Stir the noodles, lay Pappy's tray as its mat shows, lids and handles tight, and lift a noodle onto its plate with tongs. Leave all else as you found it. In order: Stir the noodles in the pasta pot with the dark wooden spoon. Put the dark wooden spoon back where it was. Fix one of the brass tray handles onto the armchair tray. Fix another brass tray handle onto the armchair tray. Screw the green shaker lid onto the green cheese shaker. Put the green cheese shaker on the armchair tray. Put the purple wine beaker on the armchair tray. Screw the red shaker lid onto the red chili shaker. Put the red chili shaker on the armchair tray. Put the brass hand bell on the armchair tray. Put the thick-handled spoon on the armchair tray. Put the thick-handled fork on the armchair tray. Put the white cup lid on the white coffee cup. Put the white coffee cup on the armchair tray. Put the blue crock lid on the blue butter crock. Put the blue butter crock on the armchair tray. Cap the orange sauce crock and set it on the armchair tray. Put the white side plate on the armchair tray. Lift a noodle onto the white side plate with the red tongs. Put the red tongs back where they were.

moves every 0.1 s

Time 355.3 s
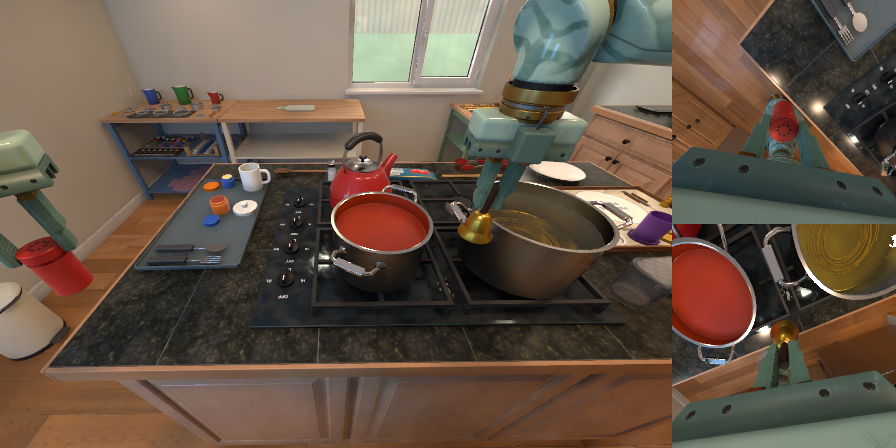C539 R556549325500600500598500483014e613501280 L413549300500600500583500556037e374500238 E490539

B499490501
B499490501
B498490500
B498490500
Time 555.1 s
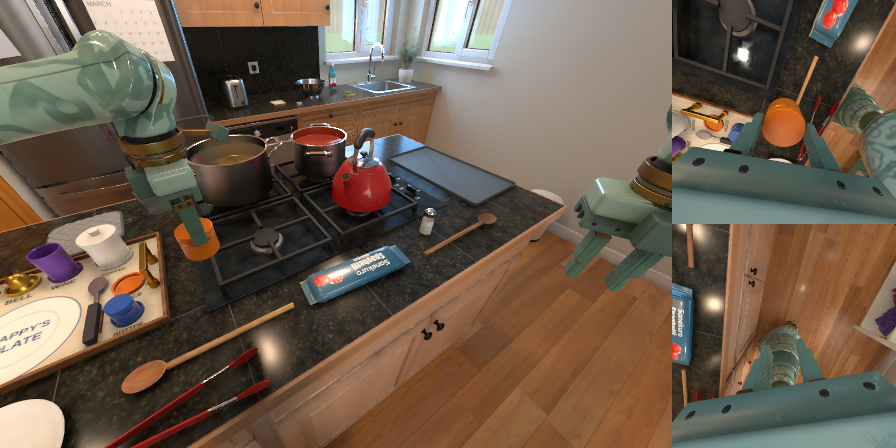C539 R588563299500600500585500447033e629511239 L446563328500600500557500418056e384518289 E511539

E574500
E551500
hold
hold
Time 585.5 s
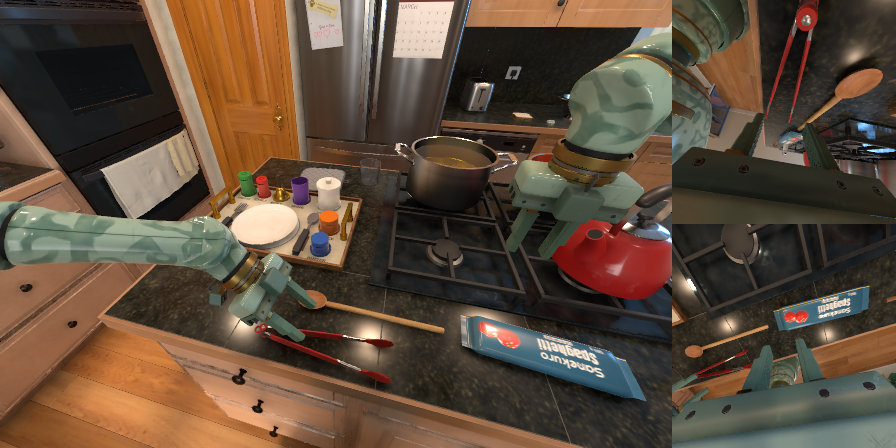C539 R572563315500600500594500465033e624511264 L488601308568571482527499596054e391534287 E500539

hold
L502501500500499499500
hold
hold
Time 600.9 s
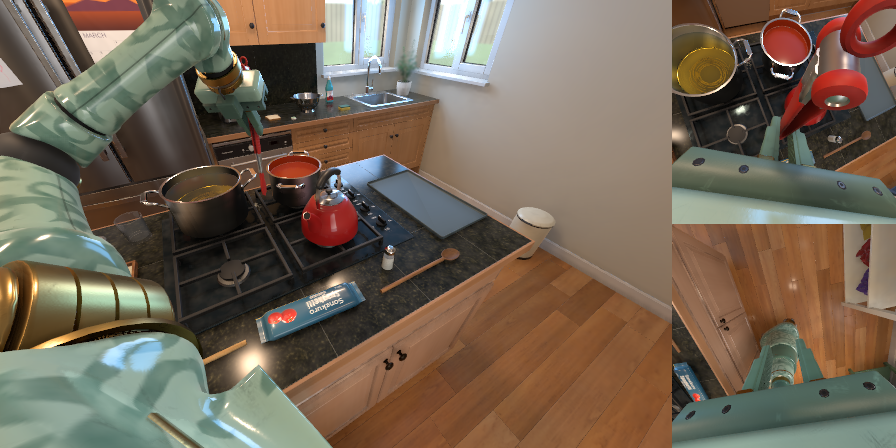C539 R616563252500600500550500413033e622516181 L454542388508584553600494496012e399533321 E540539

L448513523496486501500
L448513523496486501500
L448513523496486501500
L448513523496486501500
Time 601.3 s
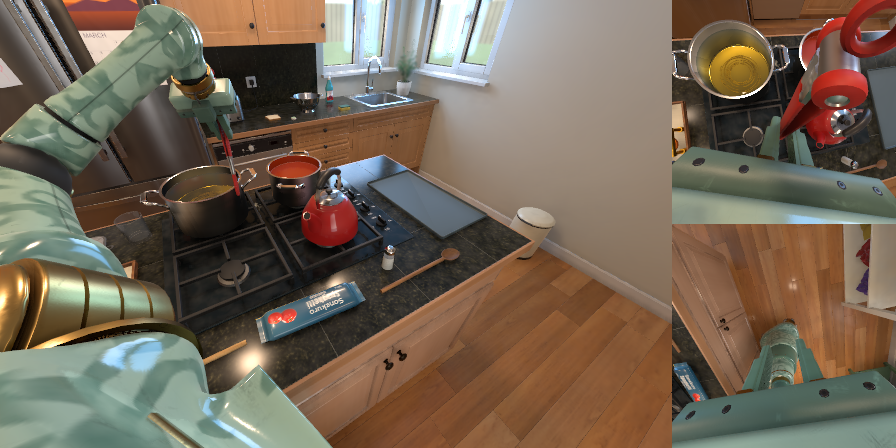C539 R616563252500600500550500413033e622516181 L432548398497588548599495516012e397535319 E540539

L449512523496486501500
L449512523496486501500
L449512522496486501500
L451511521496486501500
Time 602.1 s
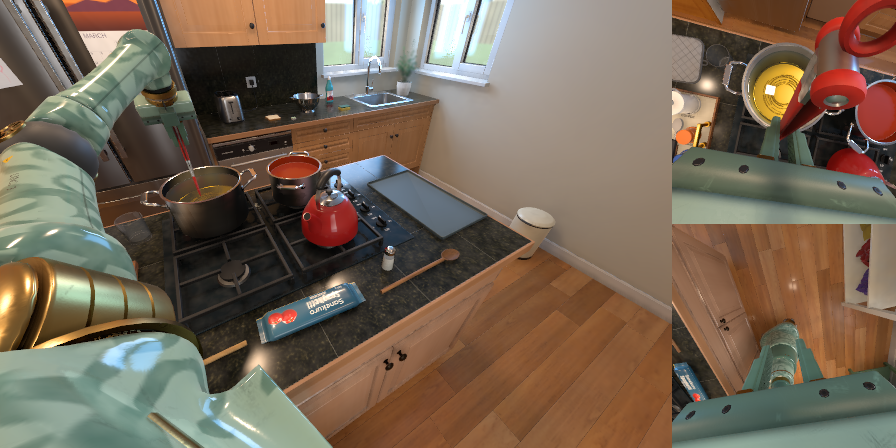C539 R617563253500600500550500413033e622517181 L396558414482592534587499549012e405530326 E540539

hold
hold
hold
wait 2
L501499500
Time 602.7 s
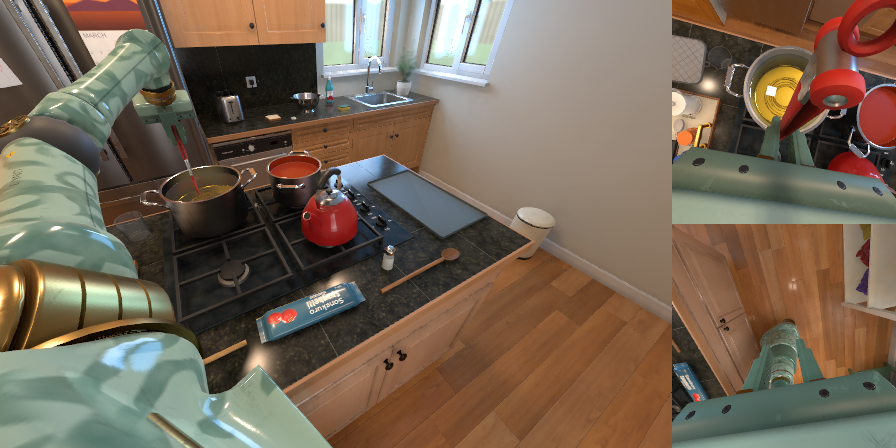C539 R616563252500600500550500413033e622516181 L395558415481592534587500550012e405529327 E540539

hold
L501499500
hold
hold
hold
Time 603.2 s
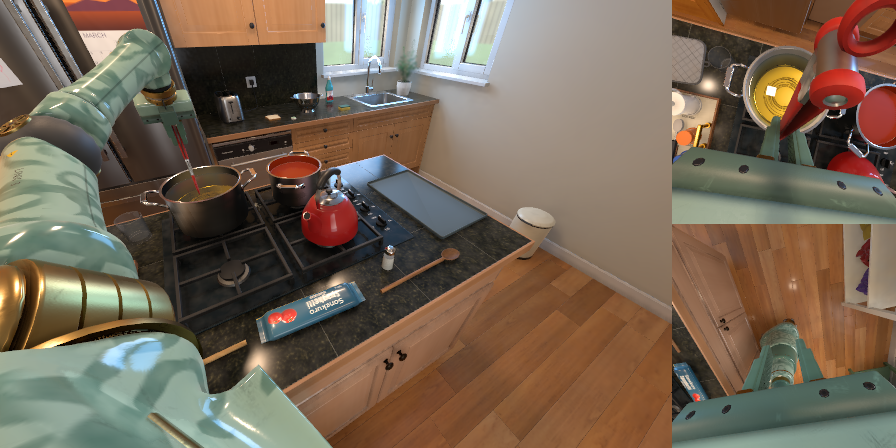C539 R616563252500600500550500413033e622516181 L395558415481592534587500550012e406529327 E540539

L502499507503502502500
L505500515507503504500
L509501523511505505500
L512502528514506506500
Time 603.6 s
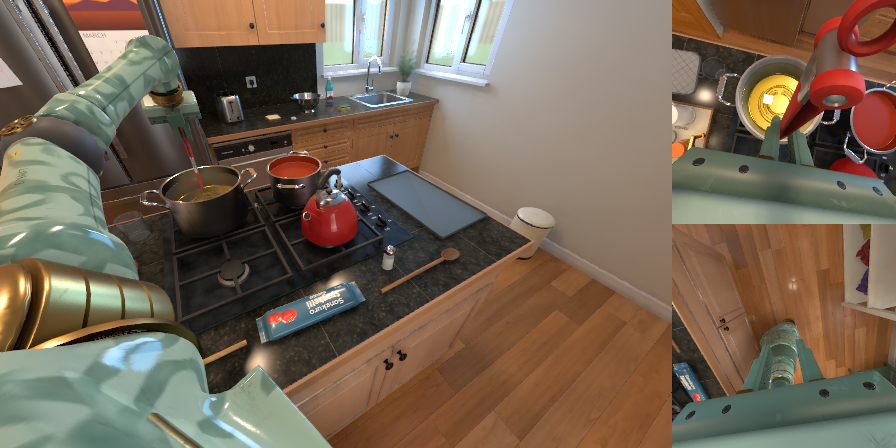C539 R616563252500600500550500413033e622516181 L397558421478588542589500546012e406529327 E540539

L513504531515507507500
L513506532515507507500
L512512530513506506500
L511519527510504505500
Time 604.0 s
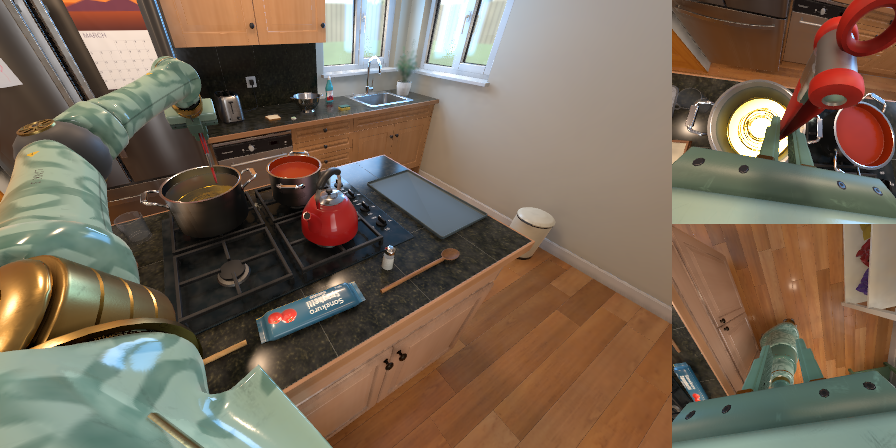C539 R616563252500600500550500413033e622516181 L403561434475575561592500538012e408531329 E540539

L509526521507503503500
L507530516
L505532512
L505532511
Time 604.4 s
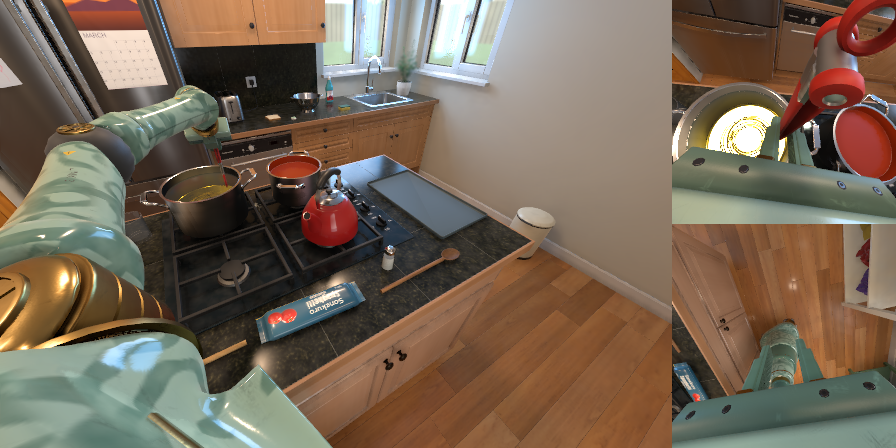C539 R616563252500600500550500413033e622516181 L406574441475571566593500536012e413534332 E540539

L504526509
L503518506
L501509502
hold
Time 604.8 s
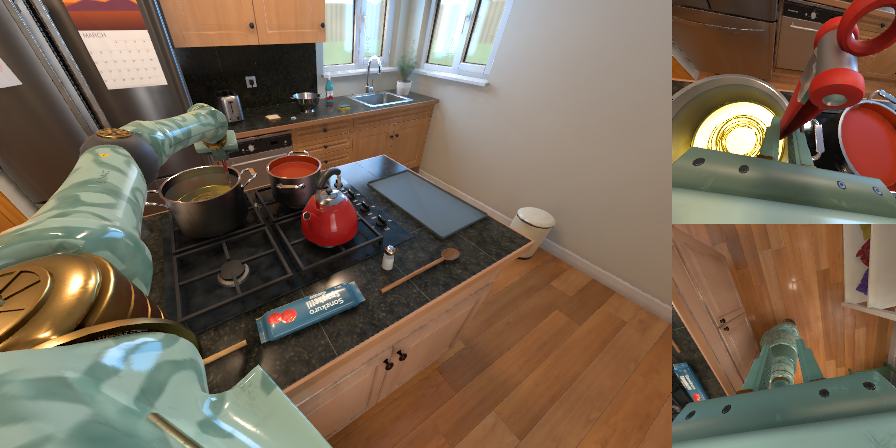C539 R616563252500600500550500413033e622516181 L408583444475571566593500535012e418536335 E540539

hold
hold
L500508500
L501517500
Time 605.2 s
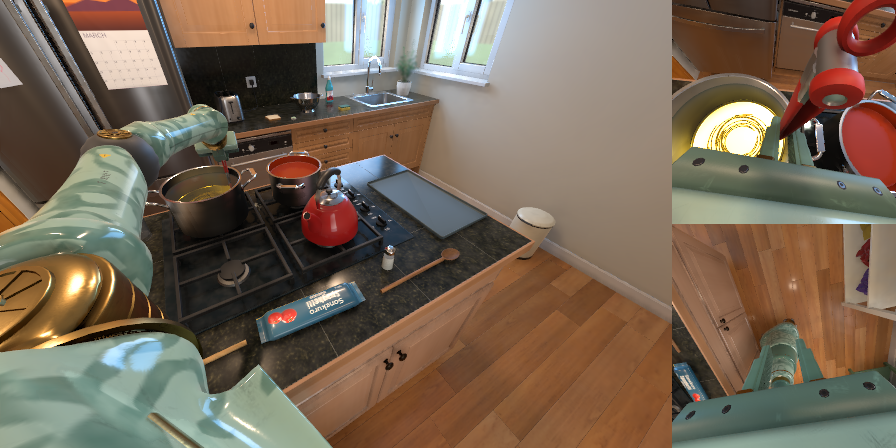C539 R616563252500600500550500413033e622516181 L407584444475571566593500535012e419537336 E540539

L501520500501500501500
L500518500
L500515499
L500513499e505502503
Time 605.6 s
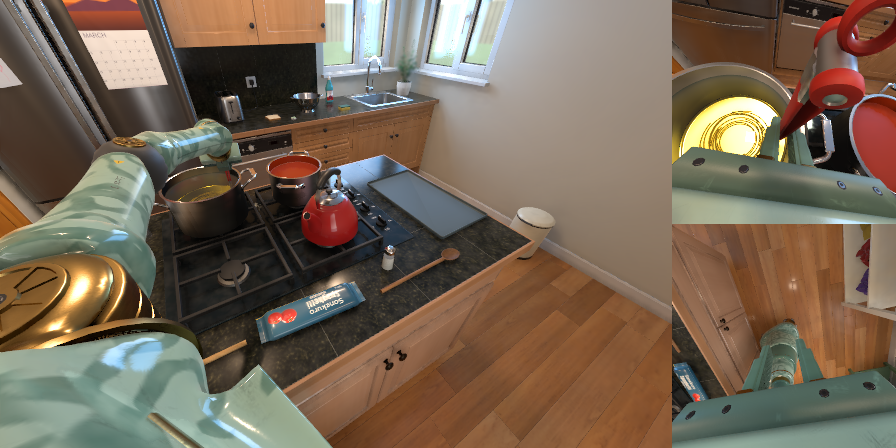C539 R616563252500600500550500413033e622516181 L408592444475570566593500536012e420540336 E540539

L500511499
L500508500
L500505499
L500501500500500500510
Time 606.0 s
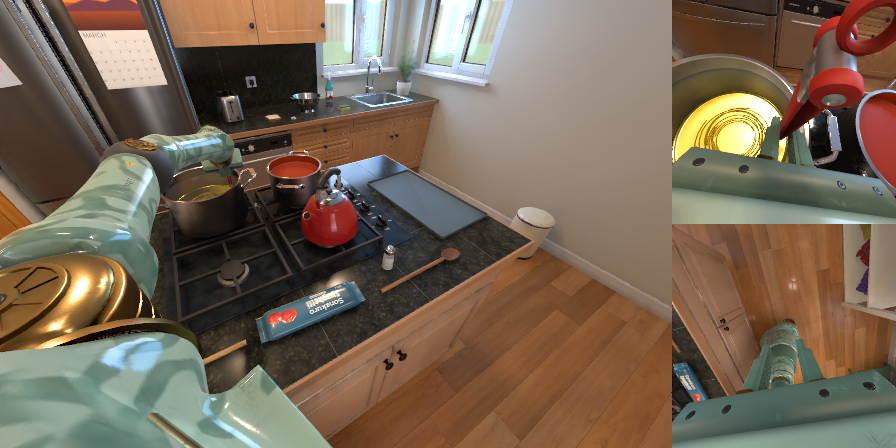C539 R616563252500600500550500413033e622516181 L408596444475571566594500535012e422541337 E540539

L500499499500500500507
L500499499
hold
hold
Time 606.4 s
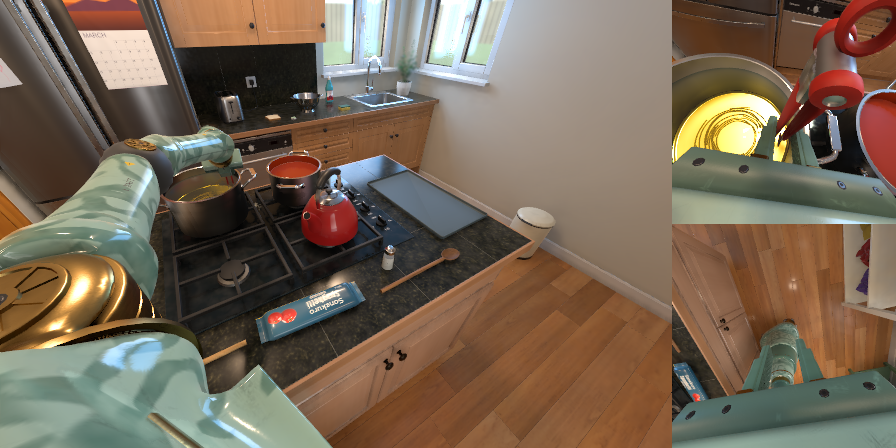C539 R616563252500600500550500413033e622516181 L408596444475571566594500535020e422541337 E540539

L500502500
L500506500
L500507500
L500506500
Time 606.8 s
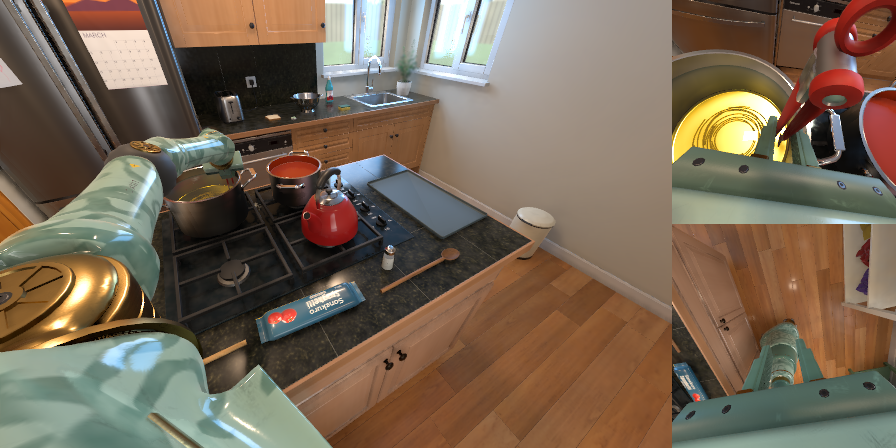C539 R616563252500600500550500413033e622516181 L408598445475571566593500536020e423542337 E540539

L500504499
hold
hold
L500501500500500500490
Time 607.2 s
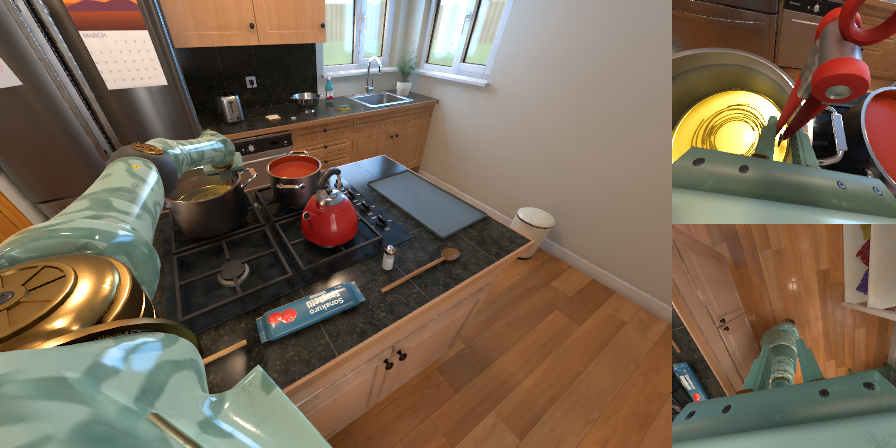C539 R616563252500600500550500413033e622516181 L408599445475570566593500536020e423542338 E540539

L500501500500500500490
L500500499499500500493
L500500499499500500493
L500500500500500500493
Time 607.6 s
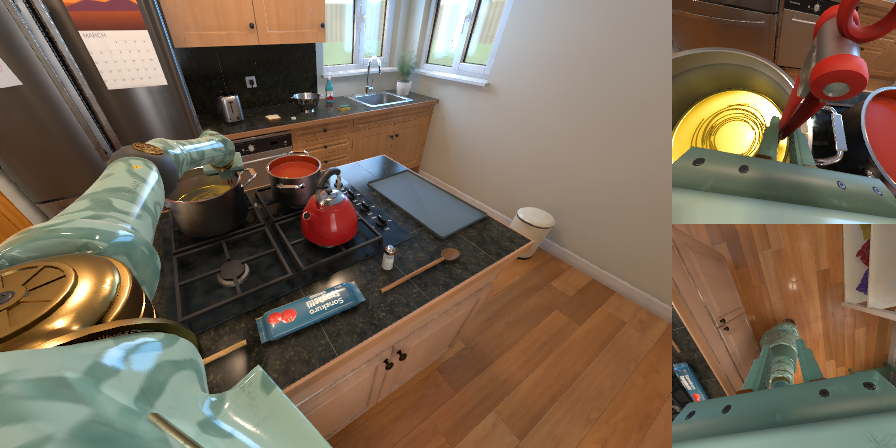C539 R616563252500600500550500413033e622516181 L408599444475571566593500536014e423542338 E540539

hold
hold
hold
L500491500
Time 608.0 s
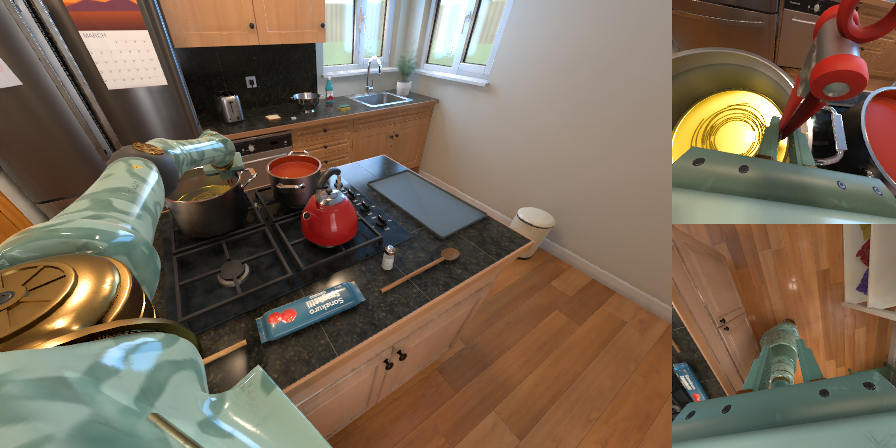C539 R616563252500600500550500413033e622516181 L408599444475571566593500536014e423542338 E540539

L500481499
L500473498
L499470497
L498466494
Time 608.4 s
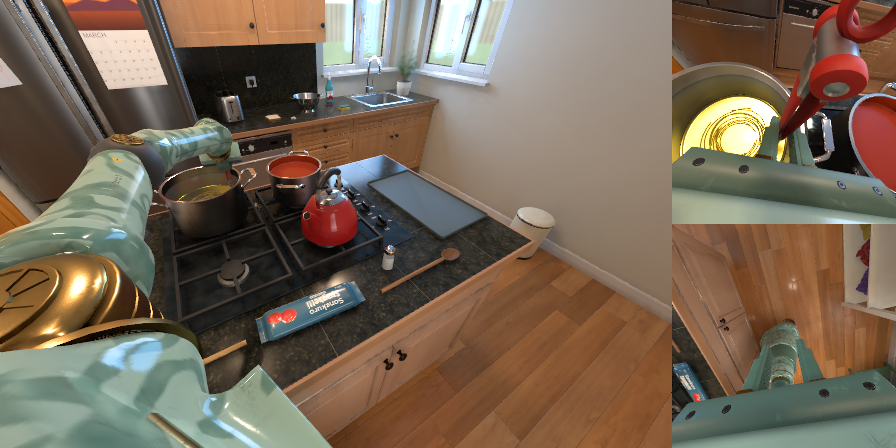C539 R616563252500600500550500413033e622516181 L408590444475570566593500536014e419538336 E540539

L496460490
L494454486499500499500
L492449483
L492447481
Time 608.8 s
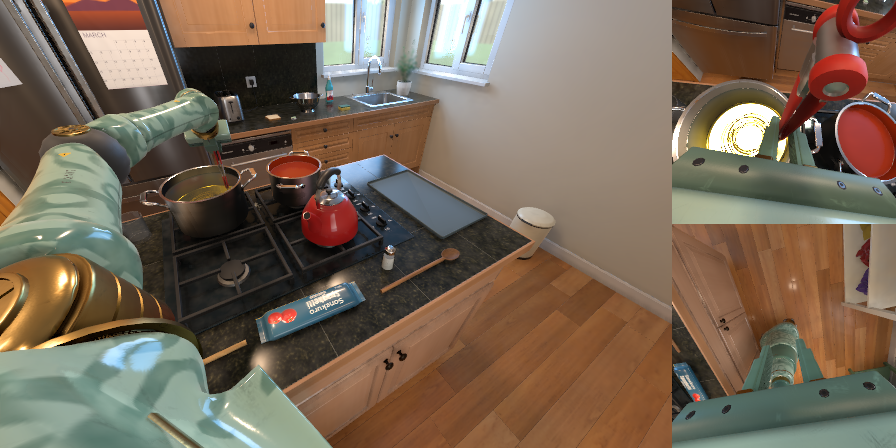C539 R616563252500600500550500413033e622516181 L405571439475571566593500536014e410533330 E540539

L492446480
L493446479
L494446478
L495448476
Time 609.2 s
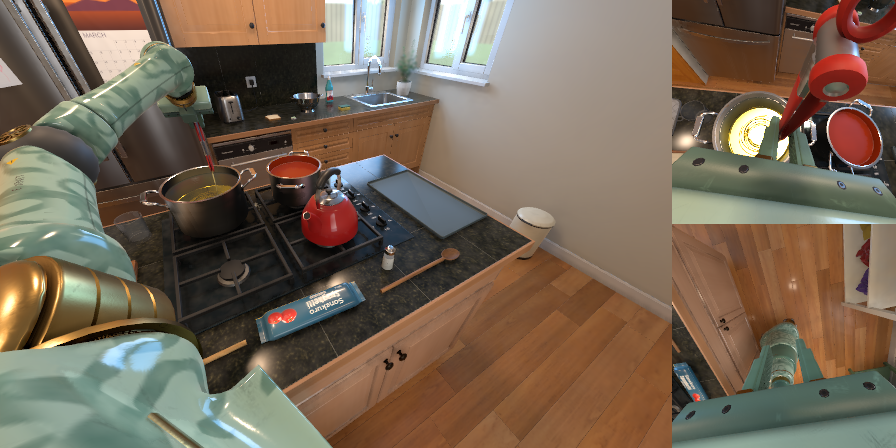C539 R616563252500600500550500413033e622516181 L402548430475571566593500536014e403532325 E540539

L496448474
L496451474
L496455476
L498465482
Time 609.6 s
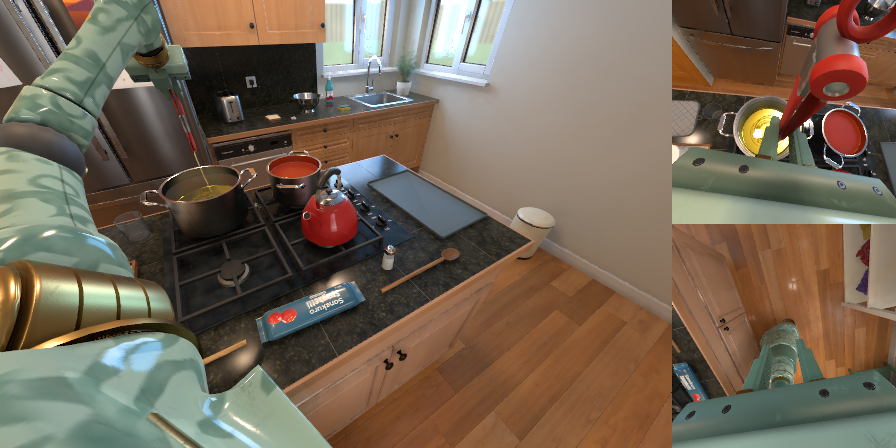C539 R616563252500600500550500413033e622516181 L400528419475571566593500536014e402530323 E540539

L499476488
L500488494
hold
hold
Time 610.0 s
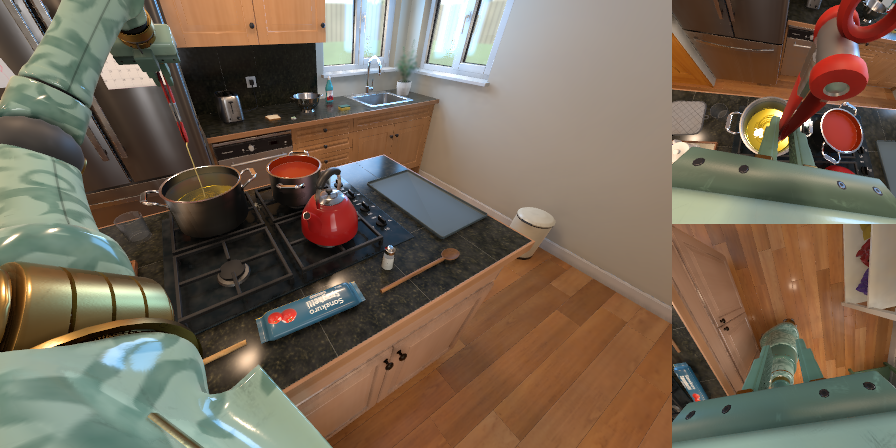C539 R616563252500600500550500413033e622516181 L399521416474571566593500536014e402528324 E540539

hold
hold
hold
L500499499
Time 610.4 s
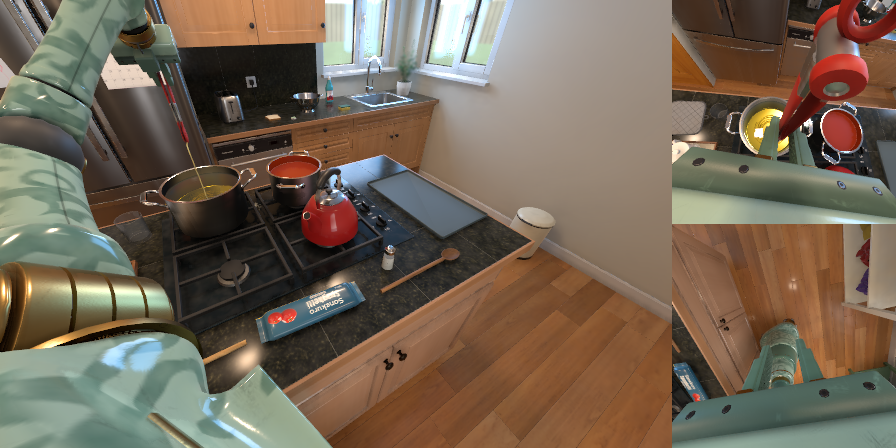C539 R616563252500600500550500413033e622516181 L399521416474571566593500536014e402528324 E540539

hold
hold
hold
L500488499
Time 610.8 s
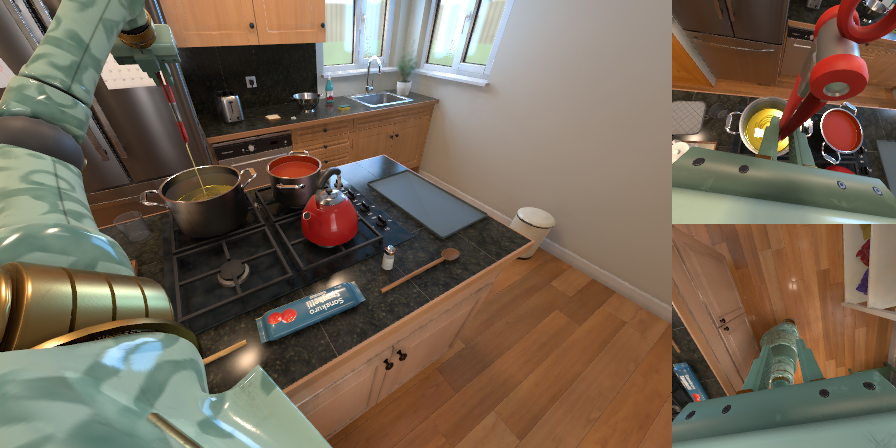C539 R616563252500600500550500413033e622516181 L399521416474571566593500536014e402528324 E540539

L500477499
L501468499
L501465498
L502466491
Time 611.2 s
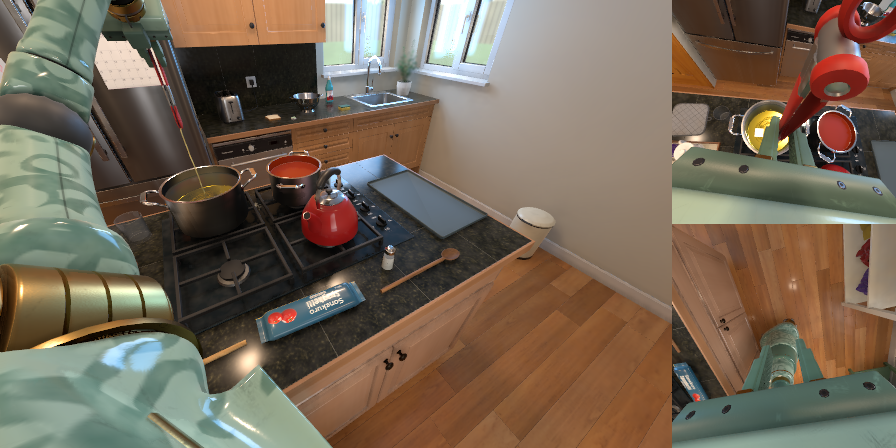C539 R616563252500600500550500413033e622516181 L399510416475571566593500536014e407521327 E540539

L503471484
L503481482
L503490484500500500500
L502496491
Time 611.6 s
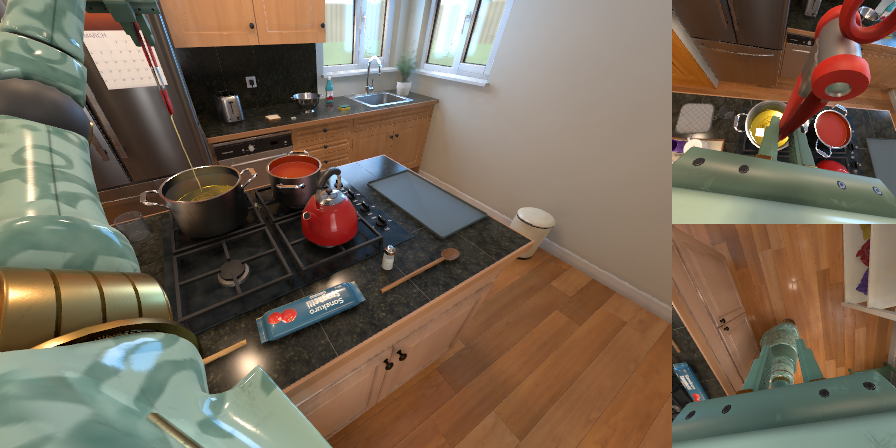C539 R616563252500600500550500413033e622516181 L401502409474571566593500536014e408519327 E540539

hold
hold
hold
hold
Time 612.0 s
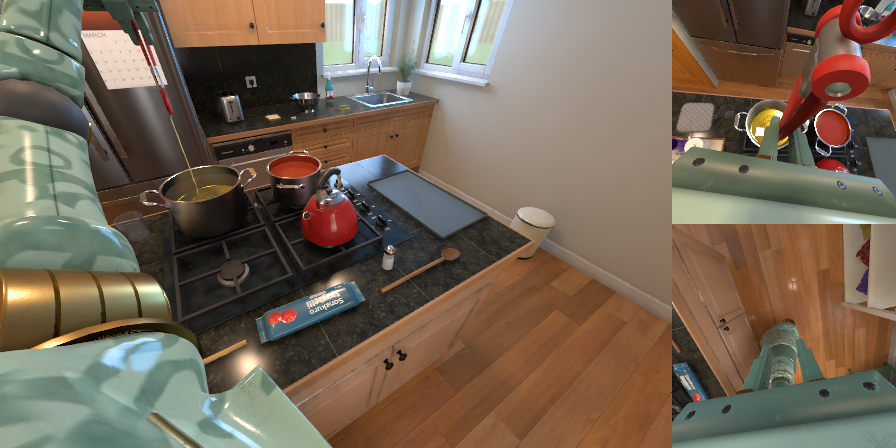C539 R616563252500600500550500413033e622516181 L401501408475571566593500536014e408519326 E540539

B500500504
B500500514
B500500528
B500500541
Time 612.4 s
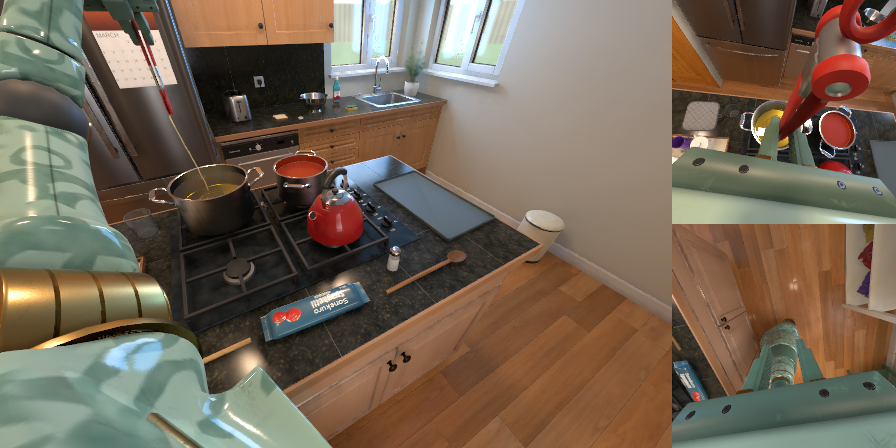C539 R616563252500600500550500413033e622516181 L401501408474571566593500536014e408519326 E540539

B500500552
B500500561
B500500569
B500500574
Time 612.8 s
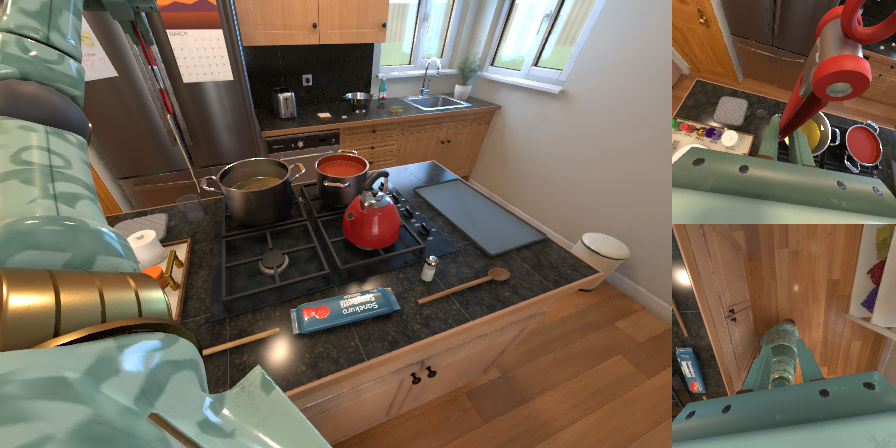C539 R616563252500600500550500413033e622516181 L401501408475571566593500536014e408519326 E540539

B500500578
B500500579
B500500577
B500500573
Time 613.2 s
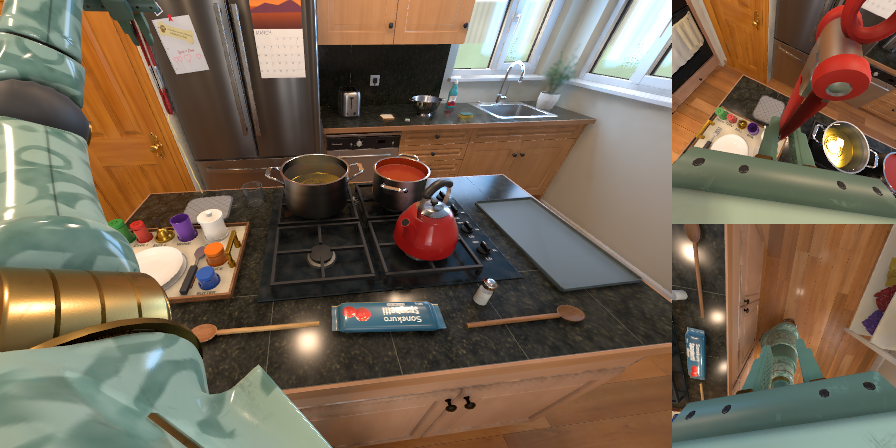C539 R616563252500600500550500413033e622516181 L401502408475571566593500536014e408519326 E540539

B500500567
B500500558
B500500549
B500500537
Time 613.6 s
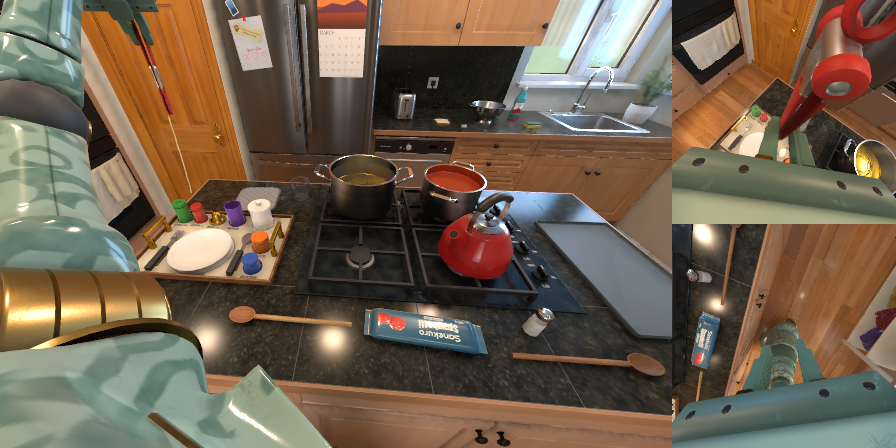C539 R616563252500600500550500413033e622516181 L401501408475571566593500536014e408519326 E540539

B500500524
B500500511
hold
hold
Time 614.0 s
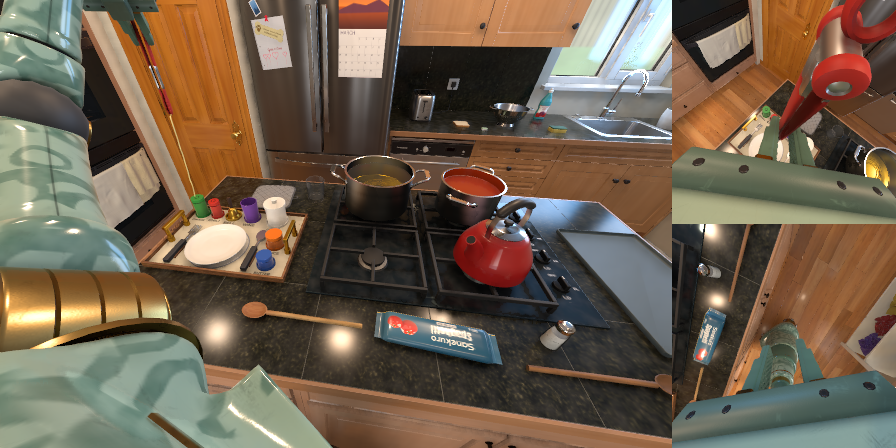C539 R616563252500600500550500413033e622516181 L401501408475571566593500536014e408519326 E540539

hold
hold
hold
hold
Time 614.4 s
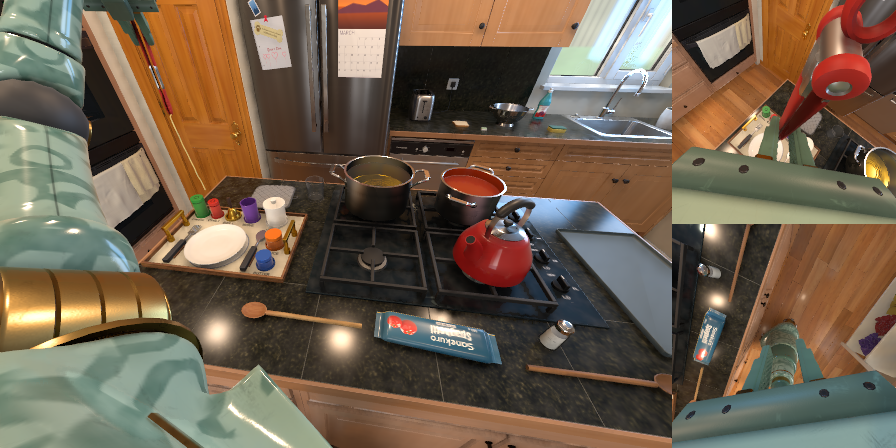C539 R616563252500600500550500413033e622516181 L401501408475571566593500536014e408519326 E540539

hold
hold
hold
hold
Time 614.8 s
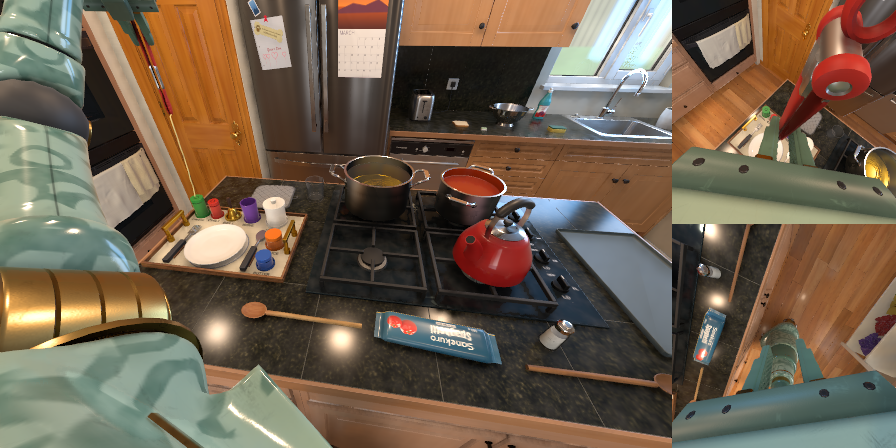C539 R616563252500600500550500413033e622516181 L401501408475571566593500536014e408519326 E540539

hold
hold
hold
hold
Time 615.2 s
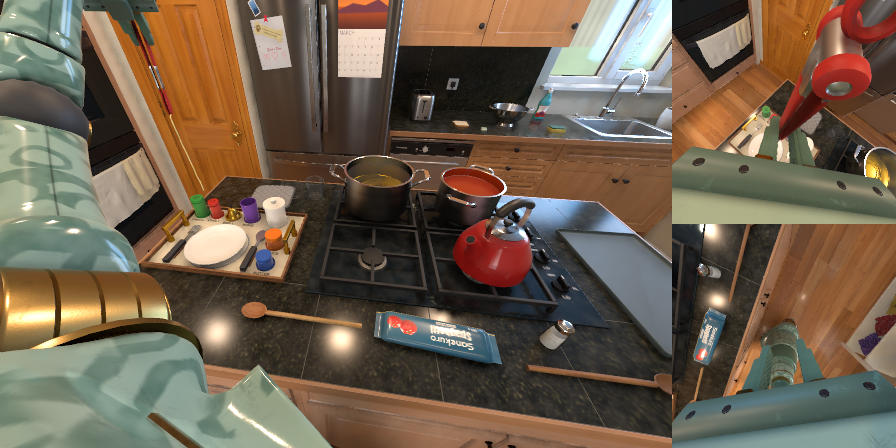C539 R616563252500600500550500413033e622516181 L401501408475571566593500536014e408519326 E540539

hold
hold
hold
hold
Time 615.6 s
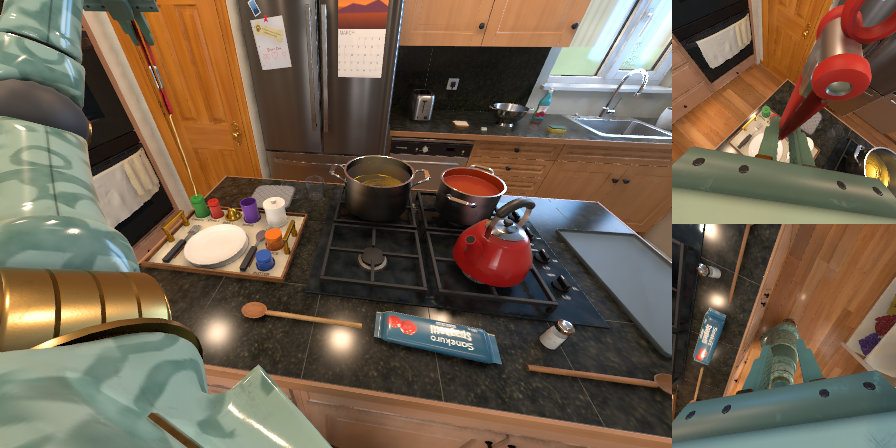C539 R616563252500600500550500413033e622516181 L401501408475571566593500536014e408519326 E540539

hold
hold
hold
hold
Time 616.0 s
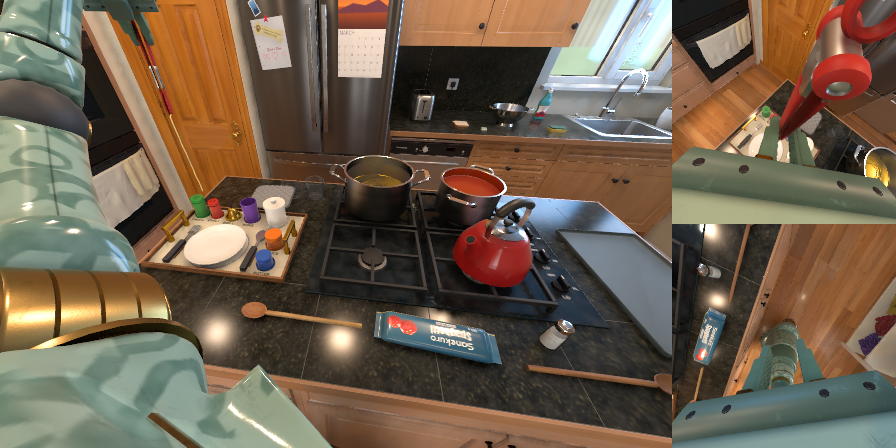C539 R616563252500600500550500413033e622516181 L401501408475571566593500536014e408519326 E540539

hold
hold
hold
hold
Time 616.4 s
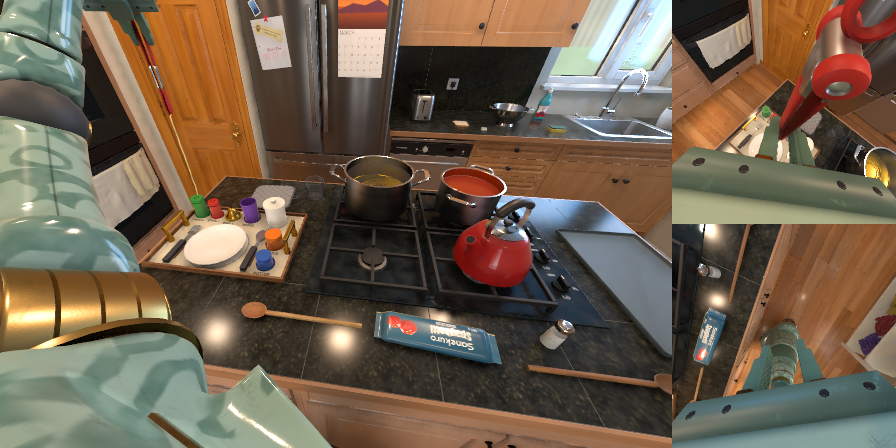C539 R616563252500600500550500413033e622516181 L401501408475571566593500536014e408519326 E540539

hold
hold
hold
hold
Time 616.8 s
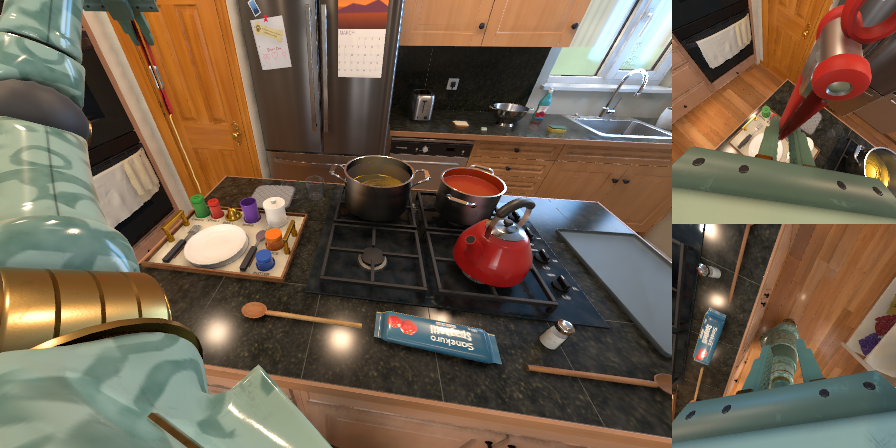C539 R616563252500600500550500413033e622516181 L401501408475571566593500536014e408519326 E540539

hold
L498512501
L497526502
L495538503
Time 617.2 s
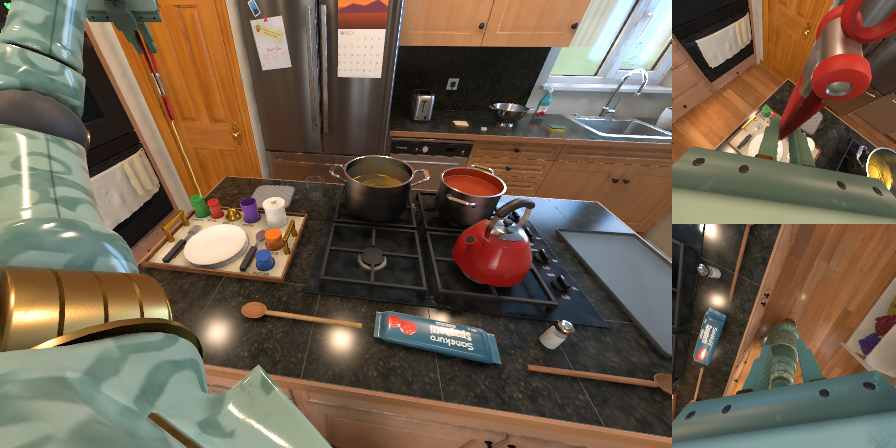C539 R616563252500600500550500413033e622516181 L400507409474571566593500536014e405523325 E540539

L493543504
L493546504
L494546503
L494546503
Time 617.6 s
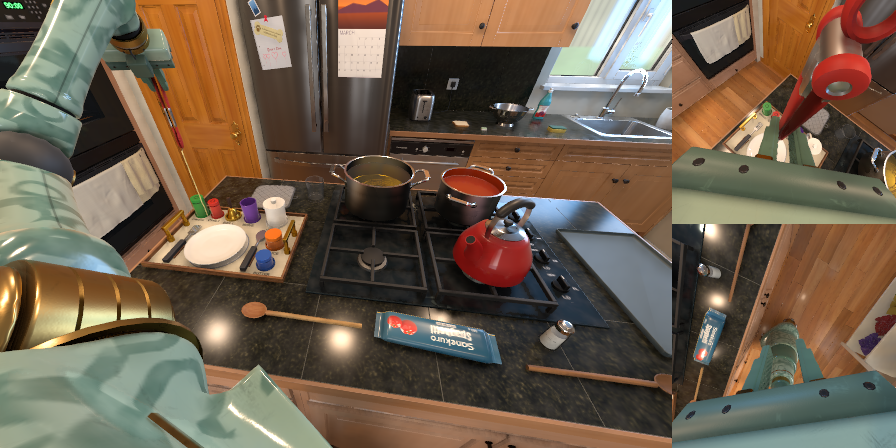C539 R616563252500600500550500413033e622516181 L398526411474571566593500536014e397533320 E540539

L494544503
L495539503
L497533501
L499529500
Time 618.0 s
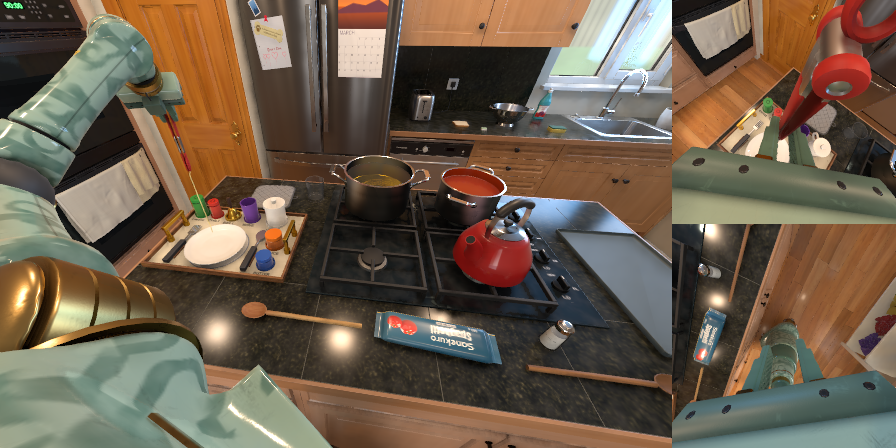C539 R616563252500600500550500413033e622516181 L396543413475571566593500536014e393538314 E540539

L499527498e494510491
L495525495e494511490
L491524491
L490522488
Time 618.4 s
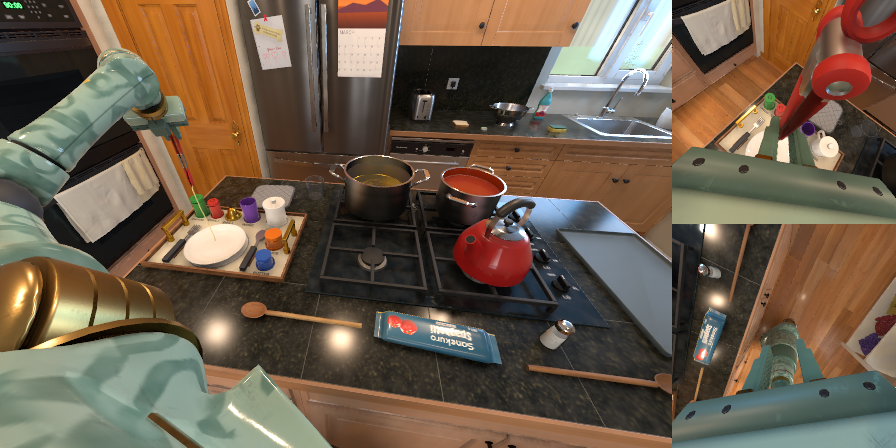C539 R616562252500600500550500413033e622516180 L394554411475571566593500536014e389542309 E540539

L490523485
L494521484
L497521483
L501521483e493512483
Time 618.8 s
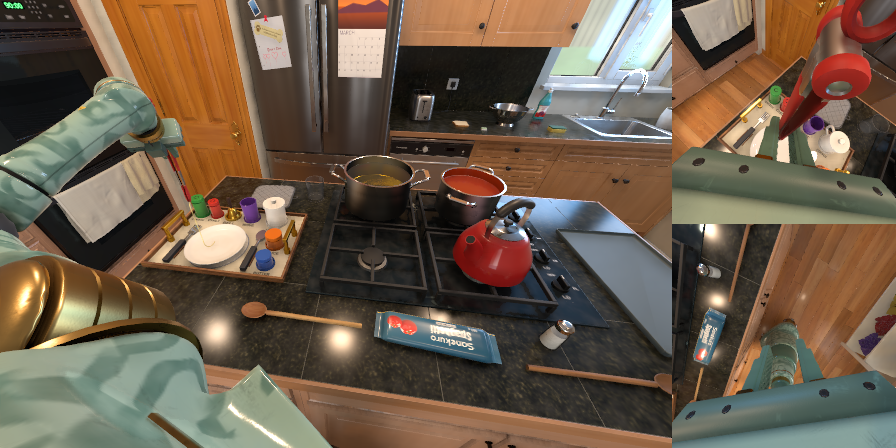C539 R616563252500600500550500413033e622516181 L391563405475571566593500536014e385546301 E540539

L505521483
L509522485
L511521487
L514521490
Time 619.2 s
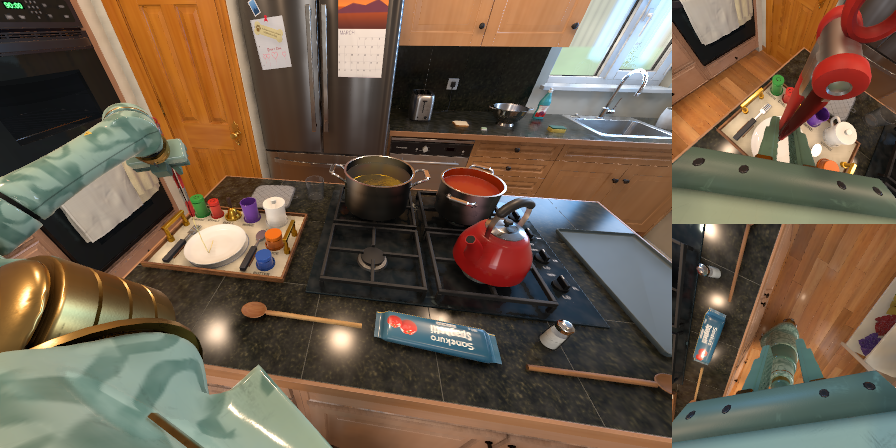C539 R616562252500600500550500413033e622516181 L394572399475571566593500536014e383549296 E540539

L516522493
L517521497
L517521501500500500500e503502506
L515521506
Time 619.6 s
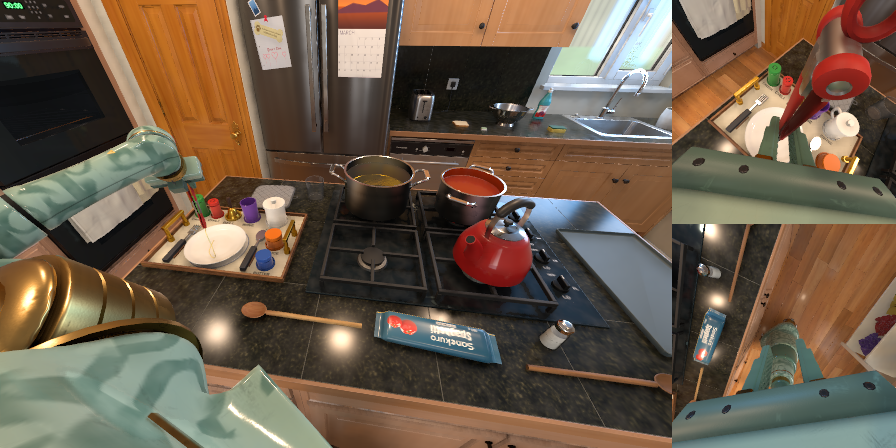C539 R616562252500600500550500413033e622516181 L400581397475571566593500536014e383550296 E540539

L514521509
L511521512
L508520514
L505520515
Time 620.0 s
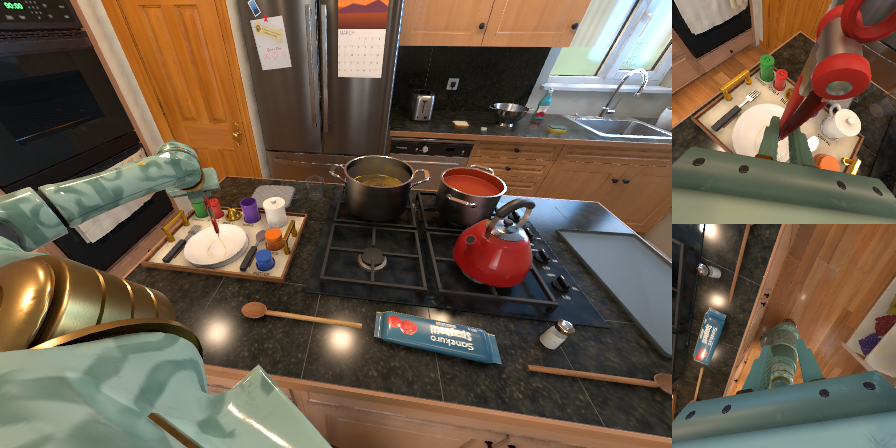C539 R616563252500600500550500413033e622516181 L406591403475571566593500536014e386548302 E540539

L501521515
L496521515
L493520515
L491518512
